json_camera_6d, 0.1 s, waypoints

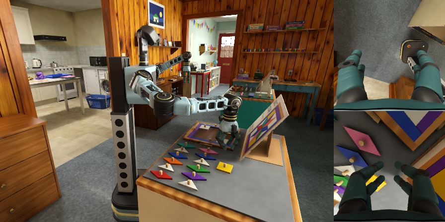R 292 167 872, 1 95 32, 98 -7 20, 21, tips 19 -19 131, 19 18 131, -19 18 131, -19 -19 131. L 177 -278 1630, 0 95 31, -6 31 -95, 112, tips 19 66 131, 19 -66 131, -19 -66 131, -19 66 131. Base. Camera 504, 0 -95 -31
{"right": {"position": [0.292, 0.167, 0.872], "rotation": [-0.214, -0.308, 0.927, 0.977, -0.075, 0.201], "gripper": 0.021, "thumb": [0.019, -0.019, 0.131], "index": [0.019, 0.018, 0.131], "middle": [-0.019, 0.018, 0.131], "ring": [-0.019, -0.019, 0.131]}, "left": {"position": [0.177, -0.278, 1.630], "rotation": [0.998, 0.020, -0.056, -0.059, 0.310, -0.949], "gripper": 0.112, "thumb": [0.019, 0.066, 0.131], "index": [0.019, -0.066, 0.131], "middle": [-0.019, -0.066, 0.131], "ring": [-0.019, 0.066, 0.131]}, "base": [0.000, 0.000, 0.000]}

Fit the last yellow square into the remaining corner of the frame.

{"right": {"position": [0.272, 0.199, 0.785], "rotation": [-0.299, -0.301, 0.906, 0.954, -0.092, 0.284], "gripper": 0.021, "thumb": [0.019, -0.019, 0.131], "index": [0.019, 0.018, 0.131], "middle": [-0.019, 0.018, 0.130], "ring": [-0.019, -0.018, 0.131]}, "left": {"position": [0.177, -0.277, 1.629], "rotation": [0.998, 0.019, -0.056, -0.059, 0.311, -0.949], "gripper": 0.112, "thumb": [0.019, 0.066, 0.131], "index": [0.019, -0.066, 0.131], "middle": [-0.019, -0.066, 0.131], "ring": [-0.019, 0.066, 0.131]}, "base": [0.000, 0.000, -0.001]}
